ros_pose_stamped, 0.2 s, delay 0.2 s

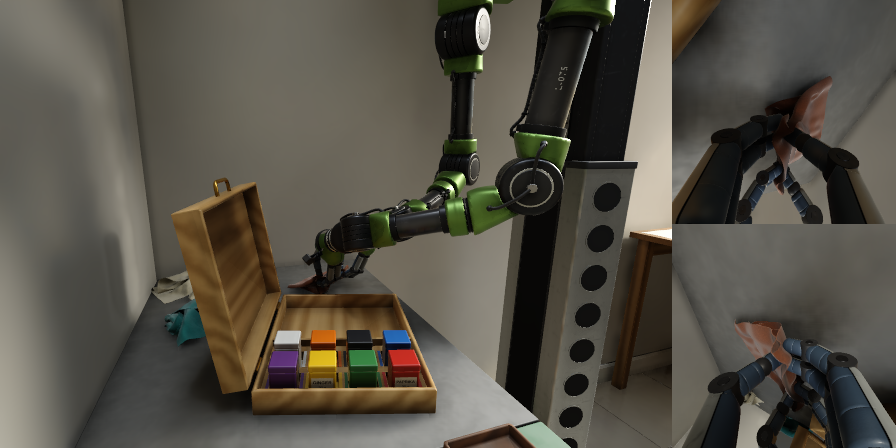R 430 -130 44, 49 -20 -85, -47 76 -45, 0, tips 0 -7 144, 12 8 146, -12 6 146. L 492 -80 45, 17 -46 -87, 54 -69 47, 0, tips 0 6 144, 12 -7 146, -12 -8 146. Base. Camera 530 827 399, -8 -97 -22, -100 9 0
right_pose: {position: {x: 0.4303, y: -0.1305, z: 0.0437}, orientation: {x: -0.298, y: 0.915, z: -0.177, w: 0.208}}
right_gripper: {position: 0.0000}
right_thumb: {thumb_x: 0.0000, thumb_y: -0.0072, thumb_z: 0.1439}
right_index: {index_x: 0.0115, index_y: 0.0077, index_z: 0.1457}
right_middle: {middle_x: -0.0115, middle_y: 0.0065, middle_z: 0.1456}
left_pose: {position: {x: 0.4915, y: -0.0798, z: 0.0448}, orientation: {x: 0.920, y: 0.298, z: 0.009, w: 0.255}}
left_gripper: {position: 0.0000}
left_thumb: {thumb_x: 0.0000, thumb_y: 0.0061, thumb_z: 0.1438}
left_index: {index_x: 0.0115, index_y: -0.0074, index_z: 0.1458}
left_middle: {middle_x: -0.0115, middle_y: -0.0081, middle_z: 0.1461}
base: {forward: 0.0000, left: 0.0000, turn_left: 0.000}

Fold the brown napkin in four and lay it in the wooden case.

right_pose: {position: {x: 0.4192, y: -0.1171, z: 0.0345}, orientation: {x: -0.293, y: 0.912, z: -0.193, w: 0.214}}
right_thumb: {thumb_x: 0.0000, thumb_y: -0.0037, thumb_z: 0.1425}
right_index: {index_x: 0.0115, index_y: 0.0052, index_z: 0.1449}
right_middle: {middle_x: -0.0115, middle_y: 0.0033, middle_z: 0.1444}
left_pose: {position: {x: 0.4807, y: -0.0666, z: 0.0352}, orientation: {x: 0.913, y: 0.299, z: 0.018, w: 0.275}}
left_thumb: {thumb_x: 0.0000, thumb_y: 0.0022, thumb_z: 0.1423}
left_index: {index_x: 0.0115, index_y: -0.0037, index_z: 0.1444}
left_middle: {middle_x: -0.0115, middle_y: -0.0030, middle_z: 0.1440}
